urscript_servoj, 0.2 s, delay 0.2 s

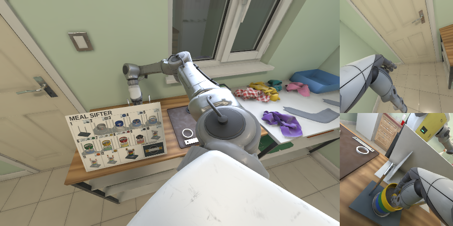R joints 72 61 -90 55 -51 98 40, 598 -377 122, 0 0 -100, -80 60 0, 1, tips 17 39 134, 17 63 135, 7 49 68, -11 47 60. L joints 14 81 20 132 80 -94 42, 490 449 371, 0 0 -100, -100 0 0, 104, tips 9 10 133, 25 -112 135, 6 -113 135, -11 -113 131. Torso joints 705. Base. Head -51 45. Camera 106 -63 626, 44 -55 -71, -78 -62 0
servoj([1.2558, 1.0646, -1.5707, 0.9655, -0.8916, 1.7030, 0.7025]) # right
rq_move(254) # right
set_thumb([0.017, 0.039, 0.134]) # right
set_index([0.017, 0.063, 0.135]) # right
set_middle([0.007, 0.049, 0.068]) # right
set_ring([-0.011, 0.047, 0.060]) # right
servoj([0.2462, 1.4157, 0.3533, 2.3090, 1.3964, -1.6434, 0.7383]) # left
rq_move(0) # left
set_thumb([0.009, 0.010, 0.133]) # left
set_index([0.025, -0.112, 0.135]) # left
set_middle([0.006, -0.113, 0.135]) # left
set_ring([-0.011, -0.113, 0.131]) # left
set_torso([0.705])
set_base([0.000, 0.000, 0.0000])
set_head([-0.8982, 0.7865])

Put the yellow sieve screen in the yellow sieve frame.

rq_move(236) # right
set_thumb([0.015, 0.034, 0.134]) # right
set_index([0.016, 0.067, 0.135]) # right
set_middle([0.007, 0.048, 0.068]) # right
set_base([0.000, 0.000, 0.0001])
set_head([-0.8954, 0.7862])
